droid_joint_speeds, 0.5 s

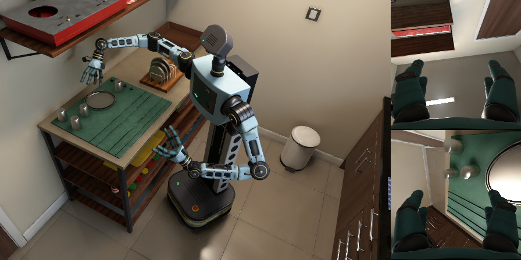R joints 79 85 -77 74 -61 66 -54, 530 -508 1065, 50 38 -78, -62 -47 -63, 112, tips 19 -66 131, 19 66 131, -19 66 131, -19 -66 131. L joints -11 44 -21 120 16 45 -66, 421 128 1147, 46 -60 66, 78 62 2, 112, tips 19 66 131, 19 -66 131, -19 -66 131, -19 66 131. Torso joints 746. Base. Camera 861 893 2128, -44 -54 -72, -83 55 10

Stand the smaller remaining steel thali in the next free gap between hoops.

[0.06, -0.26, -0.09, -0.29, -0.60, 0.44, 0.13, 0.00, 0.000, 0.000, 0.000, 0.000, 0.000, 0.000, 0.000, 0.000, 0.000, 0.000, 0.000, 0.000, 0.00, 0.00, 0.00, 0.00, 0.00, 0.00, 0.00, 0.00, 0.000, 0.000, 0.000, 0.000, 0.000, 0.000, 0.000, 0.000, 0.000, 0.000, 0.000, 0.000, 0.000, 0.000, 0.000, 0.000]
